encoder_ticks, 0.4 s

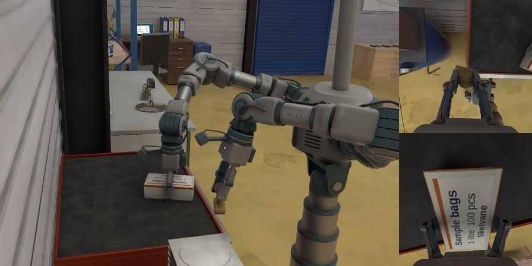R joints 114 16 -122 89 -68 66 -100, 522 -56 916, 0 0 -100, -32 -95 0, 83. L joints 136 54 -119 120 99 -76 60, 465 242 1061, 28 0 -96, 0 -100 0, 27. Torso joints 325. Base. Camera 782 1120 1541, -27 -90 -34, -96 27 4
3344,2233,659,3055,1275,2796,914,83,3590,2663,695,3408,3178,1179,2735,27,325,0,0,2048

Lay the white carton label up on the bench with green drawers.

3418,2249,700,3093,1321,2857,940,78,3591,2663,695,3408,3178,1178,2735,0,325,0,0,2048
